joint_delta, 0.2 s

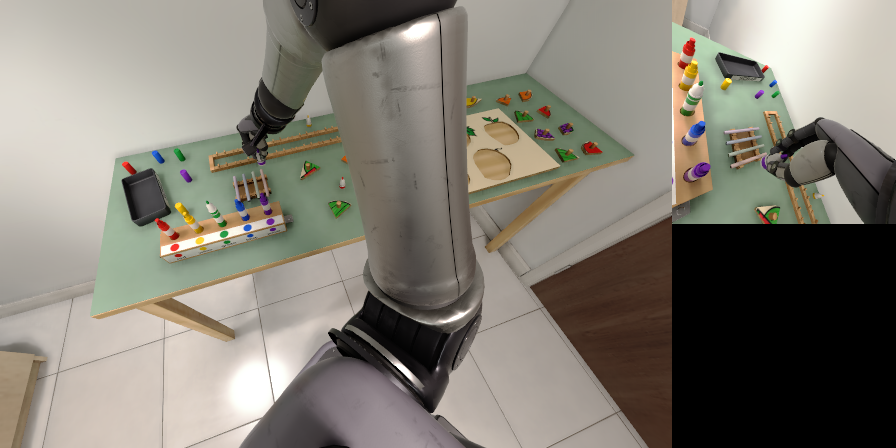R joints 158 6 -19 114 66 -17 -82, 508 -261 175, 3 0 -100, 100 5 3, 6, tips 12 29 104, 20 47 106, 5 47 105, -8 37 47. Torso joints 681. Base. Head -48 58. Camera 96 -53 579, 35 -39 -85, -75 -66 0

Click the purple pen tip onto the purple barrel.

R559595563588492560362494t504514495i498489495m500494497r500500500 B500500500 E500500
